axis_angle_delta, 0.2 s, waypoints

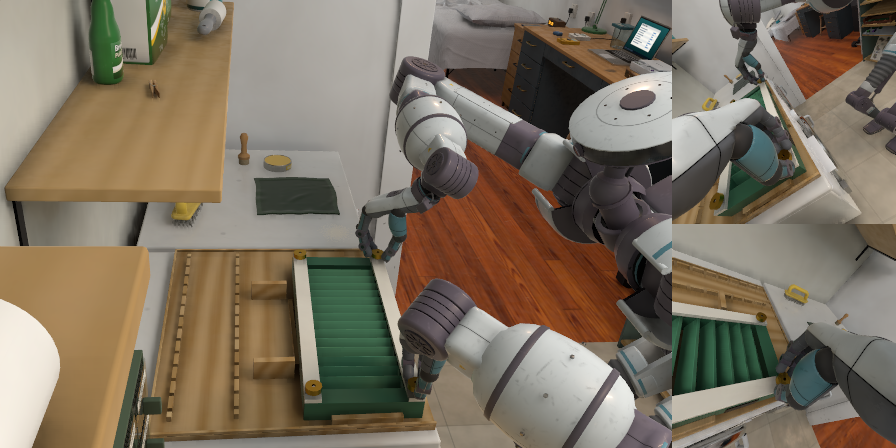R 570 -164 80, 4 -2 -100, 76 -65 4, 19, tips 22 39 153, 33 78 154, 9 79 154. L 580 249 82, -1 -4 -100, 7 100 -4, 19, tips 23 -38 153, 33 -77 153, 9 -79 154. Base. Camera 873 1059 825, -14 -87 -48, -99 12 7

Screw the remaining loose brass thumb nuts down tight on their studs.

right position: 0.1 0.0 0.1; rotation: -0.04 0.05 1.00 6.8; gripper: 2.1; thumb: 0.0 -0.1 0.0; index: 0.0 0.1 0.0; middle: 0.0 0.1 0.0
left position: 0.1 -0.2 0.0; rotation: 0.00 0.00 1.00 6.1; gripper: 2.2; thumb: 0.0 0.1 0.0; index: 0.0 -0.1 0.0; middle: 0.0 -0.1 0.0
base: 0.0 0.0 0.0
